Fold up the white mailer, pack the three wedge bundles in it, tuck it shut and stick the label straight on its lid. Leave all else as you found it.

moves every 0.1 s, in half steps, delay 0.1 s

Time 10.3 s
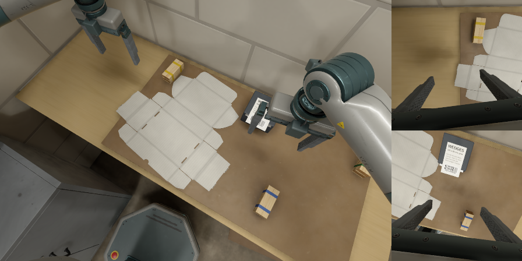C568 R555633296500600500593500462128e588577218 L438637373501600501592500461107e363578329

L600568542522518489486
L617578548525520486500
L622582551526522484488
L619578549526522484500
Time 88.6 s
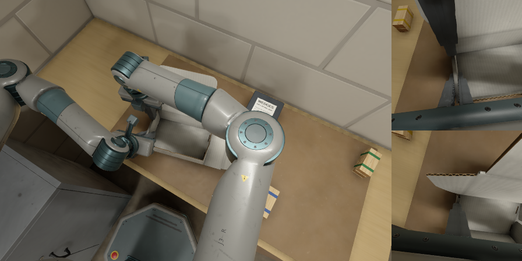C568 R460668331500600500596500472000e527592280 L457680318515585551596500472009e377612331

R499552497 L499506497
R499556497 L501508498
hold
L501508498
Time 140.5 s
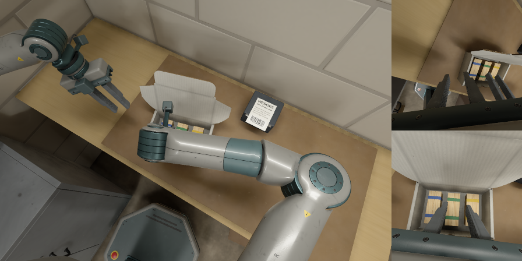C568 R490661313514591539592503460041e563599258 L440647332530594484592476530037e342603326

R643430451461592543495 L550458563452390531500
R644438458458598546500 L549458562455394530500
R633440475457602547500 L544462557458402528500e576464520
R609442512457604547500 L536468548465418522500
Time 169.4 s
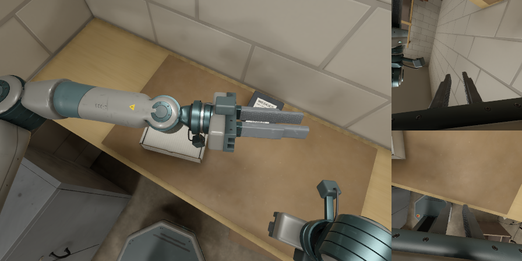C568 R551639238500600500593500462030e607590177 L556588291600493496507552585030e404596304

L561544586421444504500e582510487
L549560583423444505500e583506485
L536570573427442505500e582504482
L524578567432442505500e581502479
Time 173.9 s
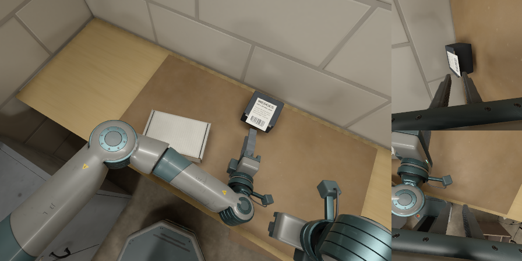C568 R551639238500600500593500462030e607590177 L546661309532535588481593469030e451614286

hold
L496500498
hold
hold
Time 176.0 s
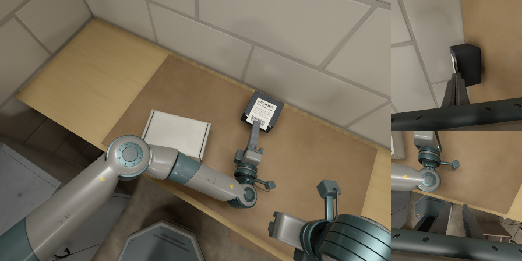C568 R551639238500600500593500462030e607590177 L555665322532517593491599485000e456620281

L487378500487504507500e473410538
L459382501486520509500e423398568
R495498502500500500497 L423406500488538510500
R485502519 L387442499493554505500
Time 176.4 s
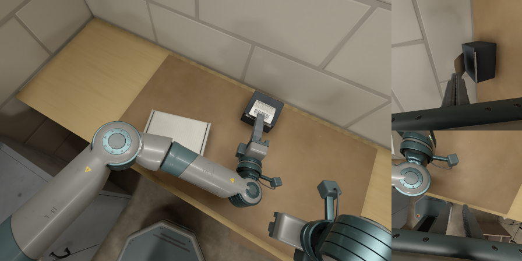C568 R551639238500600500593500462030e607590177 L553650322535523591488597480000e452609286

R470504543500498500500 L365472499496564503500
R454510575501496498500 L353492495497568501500e248460579
R441516600501494498496 L349502490500570500500
R434520617501494498500 L346504487500572500500
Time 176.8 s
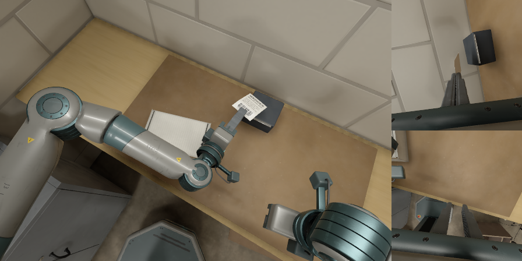C568 R547640245500600500593500463023e604591189 L532643323564527572478596483000e408598304

R429522621500494500500e443506630 L346506484500572500500
R428520623500494500500 L347504482500572500500
R429520621503494499495 L346504480500572500500
R431520617503494499500 L347506480499570502500
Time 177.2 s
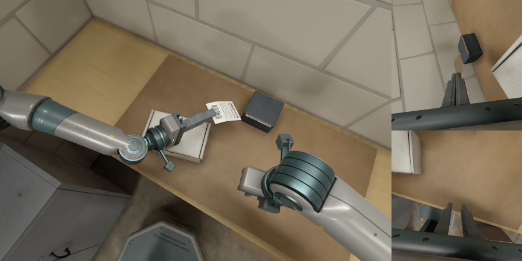C568 R537643262500600499594500466023e597591204 L511643321584526547475596491000e376596304

R434520612503494499500 L351510482499566502500
R435520615503494499500 L355514484499564502500
R434520617503494499496 L358518486499562502500
R435520619503494499500 L384530488500550500500
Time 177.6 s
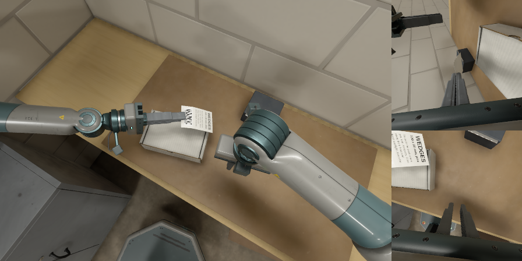C568 R525647283500600499595500470014e582593225 L486644318596527510473596502000e339603291

R435520615502494501500 L426544490501534498500
R445516600 L466544491
R459512578503496499500
R474506550 L500512496498502499500
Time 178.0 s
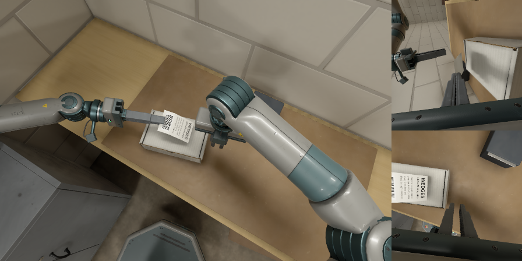C568 R515650300500600499596500472014e570594236 L474649317596526493474596507000e334610287

R486502527
hold
R499498502502500501500
hold
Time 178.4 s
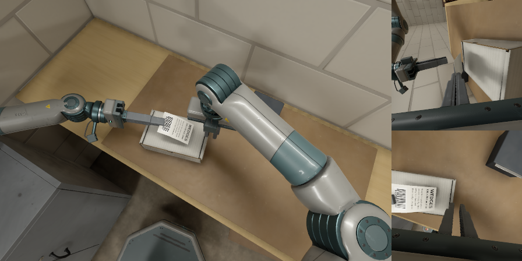C568 R512651306501600500596499474014e564594240 L474651317596525492475597506000e334612287

hold
hold
hold
L503498495
R503498495 L505498496
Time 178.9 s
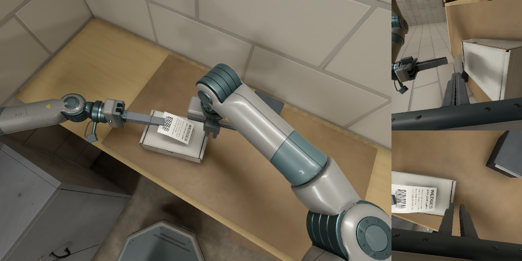C568 R512651307500600500596500473014e565594240 L474651317596525492475597506000e334612287

hold
hold
hold
L502496496
hold
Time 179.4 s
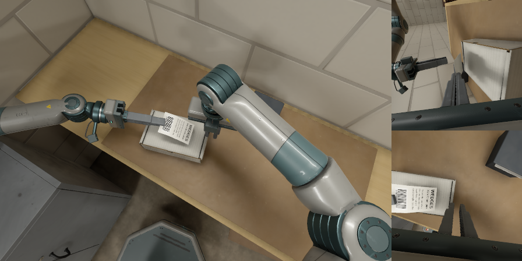C568 R512651306500600500596500473014e565594240 L474651317596525492475597506000e335612287

R499498497 L502498496
R490502502 L497508496502498501500
R475506505 L494520499502496501500
R454514510 L492534498502494501500
R436520514 L493546501501496503500
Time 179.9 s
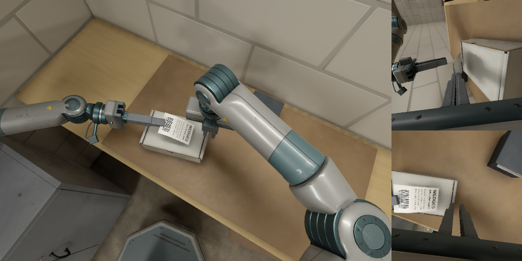C568 R509652307500600500596500473014e563595242 L474654317596526493475596506000e334613287

R425528517 L491550500502498505500
R424536519 L491548500504500509500
R430542517 L489542499503500511500
R436542514 L491536500503500511500
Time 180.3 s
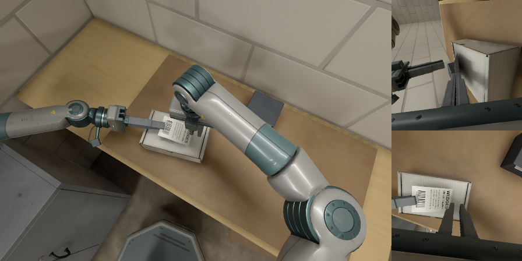C568 R499657310500600500596500473014e556597246 L472661317596529494472596507000e334616286

R449536511 L494528499503500508500
R461530509 L495520497501500507500
R475534505 L496512498
R488540501 L499504497501500503500
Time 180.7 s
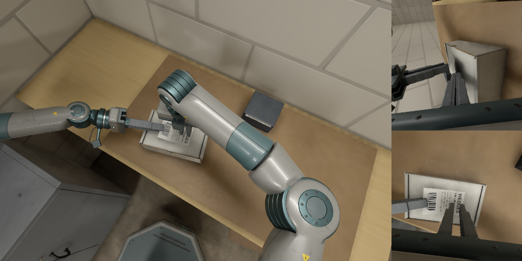C568 R490663312500600500596500473014e549600250 L471665318594533495468594508000e335615287

R496540498
R501536498
R502528496
R501520498
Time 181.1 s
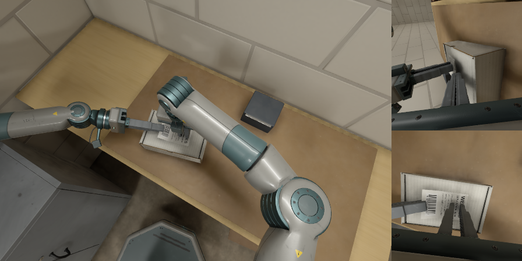C568 R489669313500600500596500473014e547604250 L471666318594534495467594508000e335615287

hold
L501498498500500500514
R502516496 L501494498
L497492501
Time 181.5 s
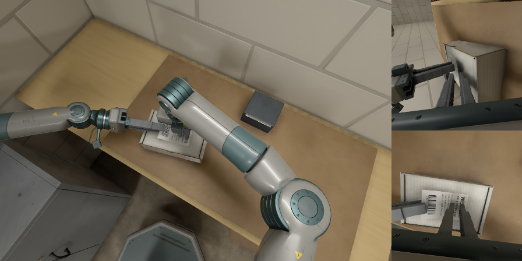C568 R489669313500600501596500474014e547604250 L471665317594533495467594509014e335615287

L484486501
R500514496 L463480501
R495502497 L439466504
R486488501 L418452504
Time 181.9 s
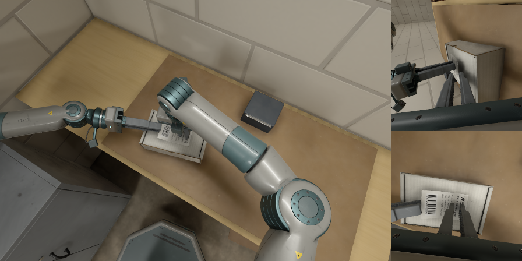C568 R489669313500600501596500473014e547604250 L468663318594534495467594509014e333613286

R454484510 L409436506
R425484517 L406424502
R431496515 L412418499
R458514507 L421418499
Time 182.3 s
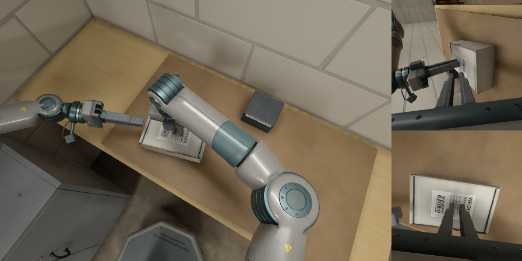C568 R482668315500600500596500473014e542603252 L453654319594534495467594509014e322608279

R486522501 L439430500
R499520497 L457446500
R501516498 L473466499
R501514498 L486484501500500500540
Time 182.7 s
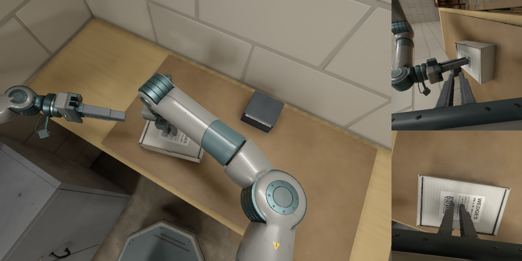C568 R478669316500600501596500473014e537604254 L443643319594534495467594509014e314602271

R499502497 L495494502498500499540
R496488500 L500498500498500499540
R480484503 L501498498500500500536
R464484508
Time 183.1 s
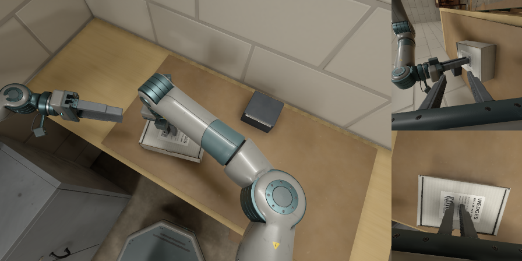C568 R478669316500600500596500473014e537604254 L442642320594533495467594508071e313602271

R466498505
R477514501
R494522499 L502498496
R501520498
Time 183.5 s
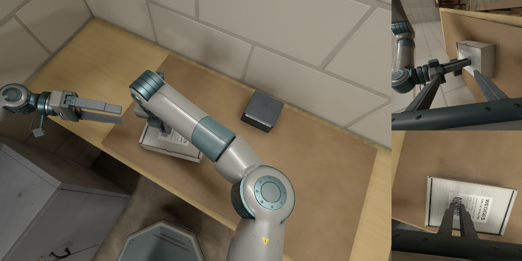C568 R473669317500600500596500473014e532603256 L442642319594533495467594509090e313602270

hold
R502514496
R502498496
R505478496
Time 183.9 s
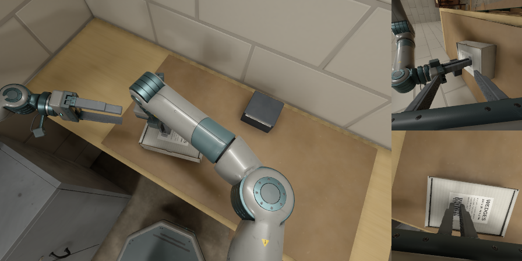C568 R473669317500600501596500473014e532604256 L442642319594534495467594509090e313602271

R521450491
R542424484
R571420477
R594430468
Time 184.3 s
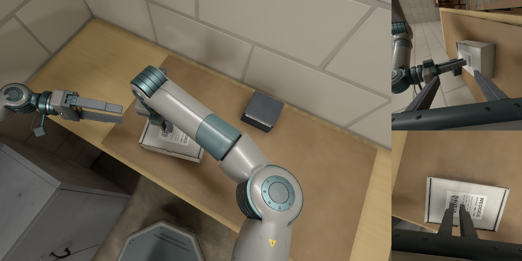C568 R478660316500600500596500473014e537598254 L442642320594533495467594508090e313602271

R608444467
R614450465
R615454466
R614454465500500500540
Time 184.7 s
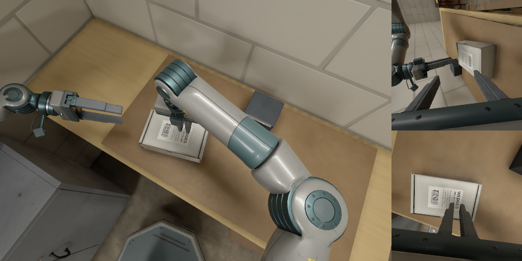C568 R495652311500600500596500473014e552594248 L442642320594534495467594508090e313602271

R609454465500500500540
R602458466498500499540
R587464472498500499535
R568472477
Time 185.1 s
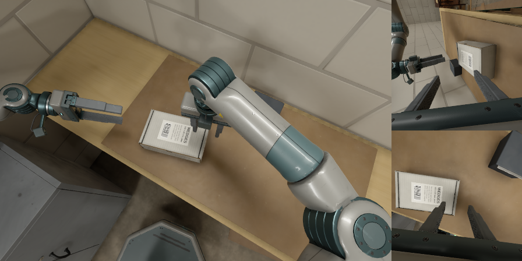C568 R510646307500600500596500473075e562592242 L442642319594534495467594508090e313602270

R542482484
R521490491
hold
hold
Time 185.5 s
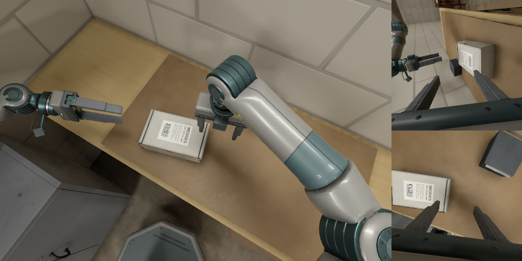C568 R517644305500600500596500474090e568590238 L442642320594534495467594508090e313602270

hold
hold
hold
hold
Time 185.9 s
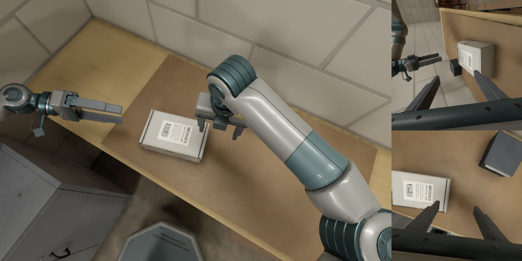C568 R517644305500600500596500473090e568590238 L442642320594534495467594508090e313602270

hold
hold
hold
hold
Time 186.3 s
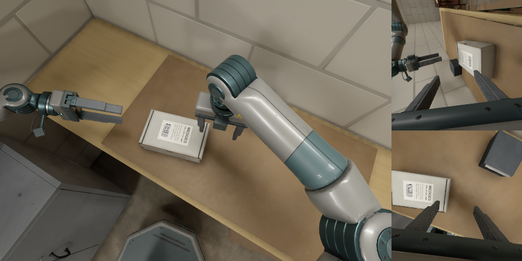C568 R517644305500600500596500473090e568590238 L442642320594534495467594508090e313602270

done
